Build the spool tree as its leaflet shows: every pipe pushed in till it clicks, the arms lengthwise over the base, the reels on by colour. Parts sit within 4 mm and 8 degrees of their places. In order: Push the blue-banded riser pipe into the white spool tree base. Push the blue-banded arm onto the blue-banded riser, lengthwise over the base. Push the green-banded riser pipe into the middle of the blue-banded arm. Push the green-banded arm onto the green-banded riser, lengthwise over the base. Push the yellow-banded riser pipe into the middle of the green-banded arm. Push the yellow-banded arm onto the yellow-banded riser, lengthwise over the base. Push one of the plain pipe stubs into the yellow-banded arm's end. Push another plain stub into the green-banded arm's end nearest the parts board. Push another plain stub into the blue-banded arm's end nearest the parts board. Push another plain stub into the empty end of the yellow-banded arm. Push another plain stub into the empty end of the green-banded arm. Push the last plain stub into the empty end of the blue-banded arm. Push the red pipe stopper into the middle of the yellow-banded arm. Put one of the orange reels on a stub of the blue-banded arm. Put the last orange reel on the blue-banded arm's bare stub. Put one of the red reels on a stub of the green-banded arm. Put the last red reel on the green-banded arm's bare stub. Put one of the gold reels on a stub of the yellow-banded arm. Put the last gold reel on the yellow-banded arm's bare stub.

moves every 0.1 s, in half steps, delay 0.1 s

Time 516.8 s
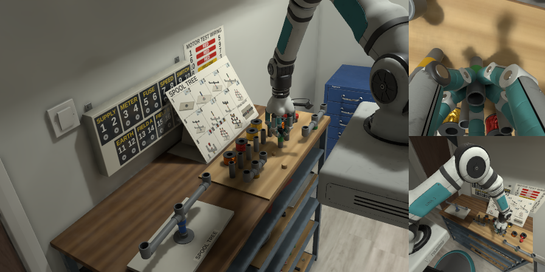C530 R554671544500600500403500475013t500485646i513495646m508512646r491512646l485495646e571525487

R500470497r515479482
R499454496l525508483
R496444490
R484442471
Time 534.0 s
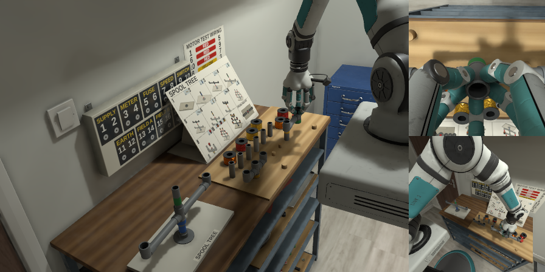C530 R564649542500600500400500495021t500483646i518495646m511515647r489515646l484495646e579510475

R429476421
R429476421
R430474420499498501500i473507482r518479483l523508485
R430474420
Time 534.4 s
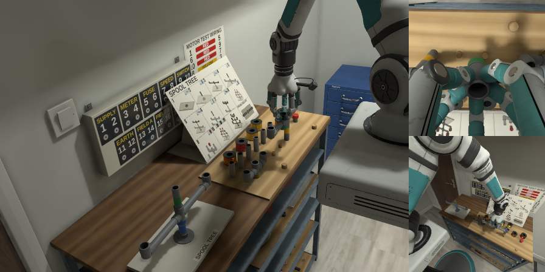C530 R550645527500600500400500495021t500483646i518495646m511515647r489515646l484495646e572502464

R429476421
R429476421
R429476421500498500500
R429474421
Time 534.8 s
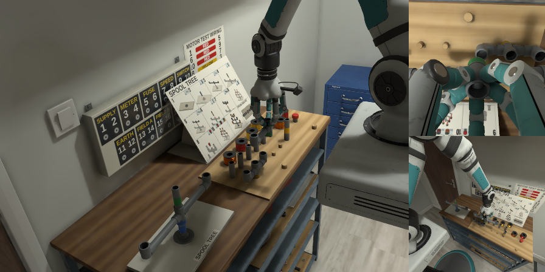C530 R534639509500600500400500494021t500483646i518495646m511515647r489515647l484495646e567497453

R430474423499498501500
R430476423
R430476423
R430476423
